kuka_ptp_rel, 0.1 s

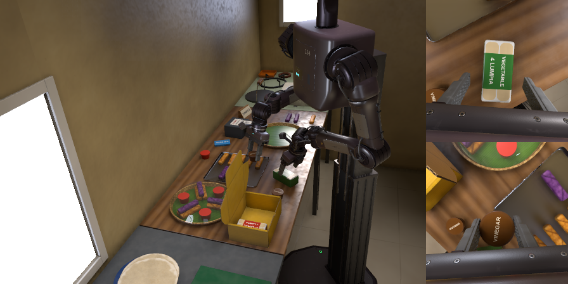R joints -43 12 -4 130 -21 -70 16, 279 -183 967, 25 7 -97, 28 -96 0, 50. L joints -15 8 -76 92 25 -56 -20, 127 -154 877, 13 -34 -93, -93 -36 0, 85. Torso joints 944. Base. Camera 736 1223 1853, -17 -86 -48, -97 24 -9

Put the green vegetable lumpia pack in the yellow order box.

R: GRIP(45.8)
L: PTP_REL {A1 -0.02, A2 -0.18, A3 0.16, A4 -0.43, A5 -0.24, A6 0.26, A7 0.10}
